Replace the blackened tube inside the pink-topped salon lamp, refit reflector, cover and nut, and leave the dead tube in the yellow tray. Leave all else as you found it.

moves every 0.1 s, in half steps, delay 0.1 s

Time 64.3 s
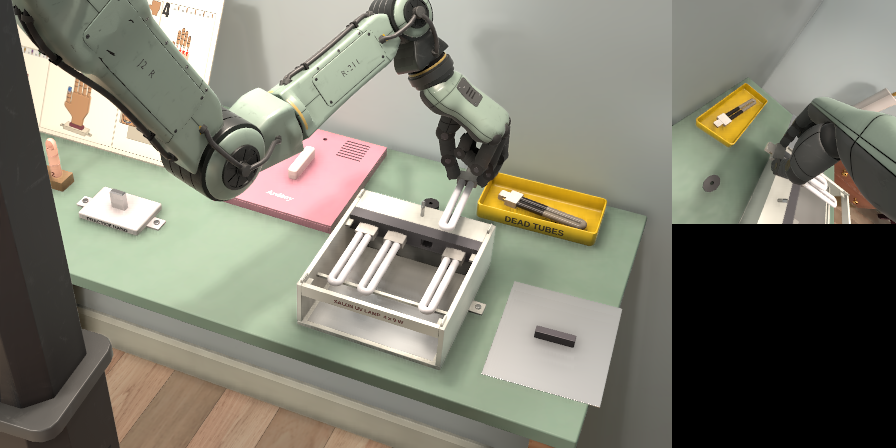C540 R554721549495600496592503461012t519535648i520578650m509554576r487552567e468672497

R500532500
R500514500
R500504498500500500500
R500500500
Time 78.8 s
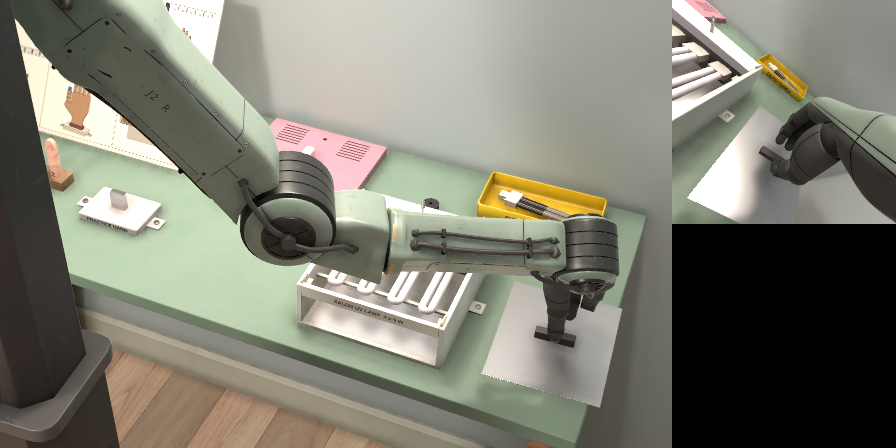C540 R581742496500600500536500593028t520533649i530579650m508580650r487548580e491667463

R498524502i500495500m500495500
R500520500t500505500i500494500m500495500
R500516500t500505500i500494500m500495500
R500510500t500505500i500494500m500495500
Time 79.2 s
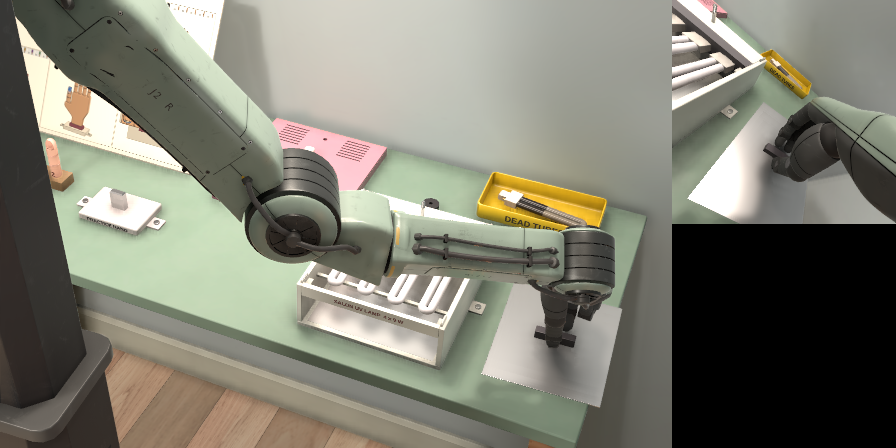C540 R581747497500600500536500593017t520538649i530574650m508575650r487548580e492666463

R500506500t500505500i500494500m500495500
Rt499500500i500499500m500495500
Rt500505499i500497499m500498499
Rt500511496i499494497m500496497r499500497
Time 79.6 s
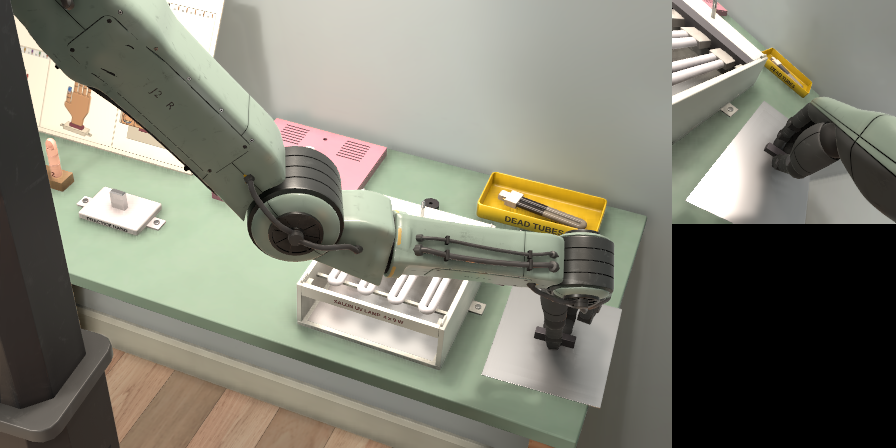C540 R581748497500600500536500593010t520540649i531570651m508570651r487548580e493666463

Rt501518494i498491497m500494496
Ri498491497r500500496
Rm499492497r500500496
R500500500
